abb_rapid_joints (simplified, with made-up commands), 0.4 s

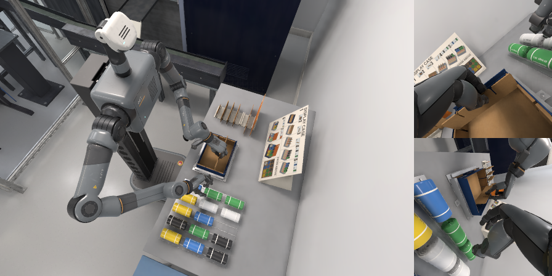R joints 3 83 -52 120 -4 -4 5, 468 -240 137, 65 -8 -76, 12 99 -1, 50, tips 17 14 124, 27 80 125, 6 80 125, -13 41 67. L joints 12 18 -58 102 -21 -66 62, 488 -23 98, 16 -2 -99, -98 14 -16, 0, tips 16 -40 123, 24 -54 125, 6 -54 124, -14 -42 56. Torso joints 805. Base. Camera 535 -560 1275, -11 47 -88, 97 26 2
T_ROB_R: MoveAbsJ [3.3,82.7,-51.6,120.2,-3.6,-4.4,4.8], v10, fine, tool0;
T_ROB_R: g_MoveTo 50.3;
T_ROB_R: Set_thumb [17.1,13.5,123.8];
T_ROB_R: Set_index [26.6,80.3,124.6];
T_ROB_R: Set_middle [5.6,80.4,124.7];
T_ROB_R: Set_ring [-13.1,40.7,66.8];
T_ROB_L: MoveAbsJ [11.5,18.3,-58.1,102.0,-20.6,-66.1,61.9], v10, fine, tool0;
T_ROB_L: g_MoveTo 0.0;
T_ROB_L: Set_thumb [16.2,-40.5,123.3];
T_ROB_L: Set_index [24.1,-53.6,124.8];
T_ROB_L: Set_middle [5.6,-53.6,124.0];
T_ROB_L: Set_ring [-13.5,-42.5,56.4];
Set_torso [805.0];
Set_base [0.0,0.0,0.0];

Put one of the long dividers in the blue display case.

T_ROB_R: g_MoveTo 50.1;
T_ROB_R: Set_thumb [16.7,12.6,123.8];
T_ROB_R: Set_index [26.6,79.9,124.6];
T_ROB_R: Set_middle [5.6,80.0,124.7];
T_ROB_R: Set_ring [-13.1,40.9,66.9];
T_ROB_L: MoveAbsJ [11.0,17.5,-59.0,97.0,-22.9,-62.5,64.1], v80, fine, tool0;
T_ROB_L: Set_thumb [22.0,-71.5,107.4];
T_ROB_L: Set_index [22.1,-33.8,115.0];
T_ROB_L: Set_middle [5.6,-40.6,117.0];
T_ROB_L: Set_ring [-13.4,-42.5,56.3];
